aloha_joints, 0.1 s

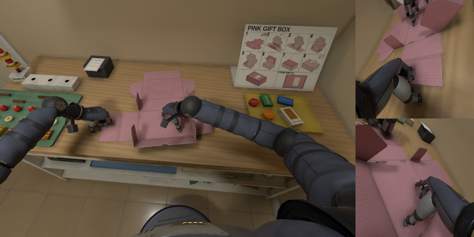R joints 44 28 -65 100 31 -64 33, 528 -37 13, 1 -1 -100, 86 51 1, 71, tips 12 -12 122, 20 104 125, 6 43 74, -10 79 121, -21 39 60. L joints 39 46 -47 80 82 -61 -48, 551 266 -6, -2 5 -100, -46 89 5, 5, tips 16 -19 106, 20 -35 72, 6 -44 74, -10 -40 66, -21 -39 60. Torso joints 720. Base. Head -8 54. Camera 117 -10 602, 58 -8 -81, -14 -99 0
[0.684, 0.811, -0.817, 1.397, 1.436, -1.073, -0.834, 0.05, 0.016, -0.019, 0.106, 0.020, -0.035, 0.072, 0.006, -0.044, 0.074, -0.010, -0.040, 0.066, -0.021, -0.039, 0.060, 0.760, 0.492, -1.132, 1.747, 0.536, -1.111, 0.584, 0.74, 0.012, -0.012, 0.122, 0.020, 0.104, 0.125, 0.006, 0.043, 0.074, -0.010, 0.079, 0.121, -0.021, 0.039, 0.060, 0.720, 0.000, 0.000, 0.000, -0.140, 0.944]

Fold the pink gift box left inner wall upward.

[0.690, 0.791, -0.824, 1.389, 1.426, -1.073, -0.823, 0.06, 0.016, -0.019, 0.106, 0.019, -0.035, 0.073, 0.006, -0.044, 0.075, -0.010, -0.040, 0.067, -0.021, -0.039, 0.060, 0.752, 0.486, -1.147, 1.699, 0.570, -1.100, 0.557, 0.59, 0.008, -0.008, 0.123, 0.021, 0.103, 0.125, 0.006, 0.043, 0.074, -0.009, 0.075, 0.121, -0.021, 0.039, 0.060, 0.718, 0.000, 0.000, 0.000, -0.141, 0.943]
